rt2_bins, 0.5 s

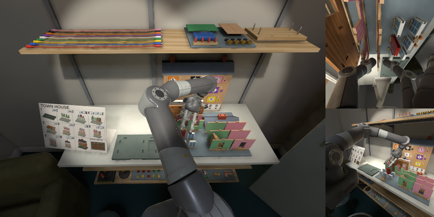R 620 -190 150, 5 41 -91, -96 28 7, 18, tips 0 -22 176, 30 125 157, 0 19 178, -30 125 157. Base. Camera 18 132 889, 68 -21 -70, -30 -96 0

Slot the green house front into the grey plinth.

0 128 128 107 128 128 128 225 128 128 128 128 128 128 128 128 128 128 128 128 128 128 128
